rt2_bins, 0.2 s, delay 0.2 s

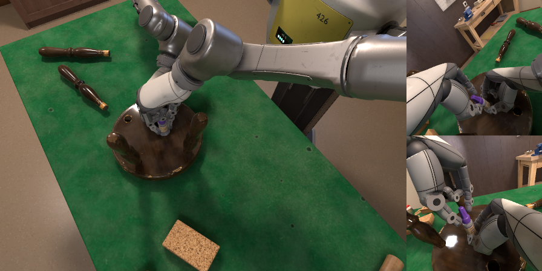R 574 3 43, 14 76 -63, 99 -17 1, 3, tips 17 40 132, 18 69 135, 7 48 68, -11 46 60. L 580 7 106, 0 0 -100, -94 34 0, 11, tips 15 -31 134, 17 -69 136, 7 -47 80, -11 -43 71. Camera 698 327 640, -29 -37 -88, -83 56 4

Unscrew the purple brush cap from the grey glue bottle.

0 128 128 128 128 128 128 255 128 128 128 128 128 128 128 128 128 128 128 128 128 127 128 128 128 128 255 129 124 128 129 132 128 128 128 128 128 128 128
